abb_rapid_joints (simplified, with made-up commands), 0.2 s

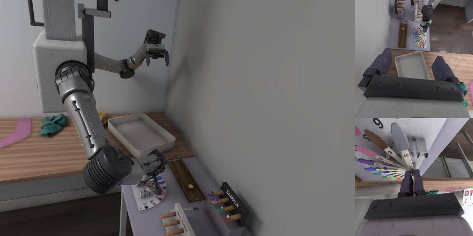R joints 28 73 -67 117 85 -57 101, 300 -322 872, -17 40 -90, -92 -38 0, 7. L joints 63 30 -30 114 -78 89 -19, 453 83 1306, -4 -80 -60, -100 8 -4, 94. Torso joints 435. Base. Camera 49 -1103 1614, 39 81 -45, 92 -36 14
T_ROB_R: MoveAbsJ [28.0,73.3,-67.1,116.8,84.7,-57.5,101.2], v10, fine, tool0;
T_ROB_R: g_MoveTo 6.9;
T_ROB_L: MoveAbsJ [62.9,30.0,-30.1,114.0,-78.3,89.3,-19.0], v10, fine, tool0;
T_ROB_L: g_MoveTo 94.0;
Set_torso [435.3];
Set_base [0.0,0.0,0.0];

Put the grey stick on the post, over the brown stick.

T_ROB_R: MoveAbsJ [27.8,72.9,-67.2,116.2,84.5,-57.3,101.0], v30, fine, tool0;
T_ROB_R: g_MoveTo 0.1;
